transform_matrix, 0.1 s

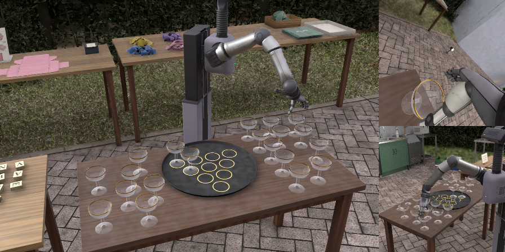R 535 -159 146, 0 0 -100, 51 86 0, 81, tips 13 -21 98, 18 100 98, 3 100 99, -11 100 96. Base. Camera 718 -2039 1055, -35 80 -48, 92 39 -3
matrix: -0.862 0.506 -0.002 0.535 0.506 0.862 0.002 -0.159 0.003 0.001 -1.000 0.146; gripper: 0.081; thumb: 0.013 -0.021 0.098; index: 0.018 0.100 0.098; middle: 0.003 0.100 0.099; ring: -0.011 0.100 0.096
base: 0.000 0.000 0.000

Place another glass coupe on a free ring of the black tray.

matrix: -0.858 0.514 0.004 0.535 0.514 0.858 0.001 -0.158 -0.003 0.003 -1.000 0.123; thumb: 0.013 -0.021 0.097; middle: 0.003 0.101 0.099; ring: -0.011 0.100 0.097
base: 0.000 0.000 0.001
